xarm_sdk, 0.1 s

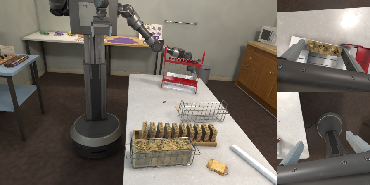R 312 45 494, 0 0 -100, 0 -100 0, 110. L 218 906 119, 24 40 -88, 86 -51 0, 96. Base. Camera 1720 -39 750, -86 24 -44, 23 97 7
right.set_servo_cartesian([311.8, 44.5, 493.6, 180.0, 0.0, 0.1])
right.set_gripper_position(850)
left.set_servo_cartesian([218.2, 906.4, 118.7, 179.8, -28.1, 59.4])
left.set_gripper_position(739)
base.move(0.0, 0.0, 0.0)

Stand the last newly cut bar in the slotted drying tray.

right.set_servo_cartesian([311.8, 44.3, 493.7, 180.0, 0.0, 0.1])
left.set_servo_cartesian([218.1, 906.3, 119.0, 179.8, -28.1, 59.4])
left.set_gripper_position(507)
base.move(-0.2, 0.0, 0.0)
